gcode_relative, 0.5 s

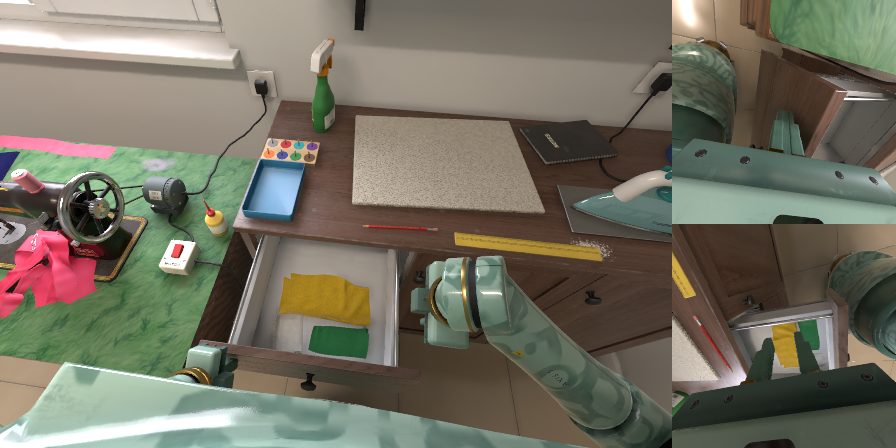R 315 -122 879, 24 0 -97, -97 0 -24, 29. L 201 231 738, 43 -7 -90, 90 1 43, 0. Base. Head 8 56. Camera 127 10 1390, 55 8 -83, 14 -99 0

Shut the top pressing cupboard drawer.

T2 G91 G1 X32.5 Y0.1 Z-0.4 A0.3 B-2.1 C-0.1 S0.0
